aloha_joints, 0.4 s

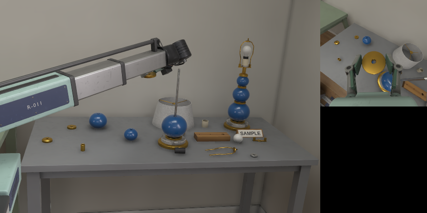R joints 59 100 172 175 57 -91 91, 634 -597 1072, 76 37 -53, 51 -84 16, 61. Torso joints 560. Base. Camera -982 -290 1412, 93 -21 -29, -20 -98 7
[1.027, 1.750, 0.172, 0.175, 1.000, -1.586, 1.587, 0.63, 0.560, 0.000, 0.000, 0.000]

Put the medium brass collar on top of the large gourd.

[1.066, 1.778, 0.241, 0.243, 1.005, -1.675, 1.694, 0.53, 0.560, 0.000, 0.000, 0.000]
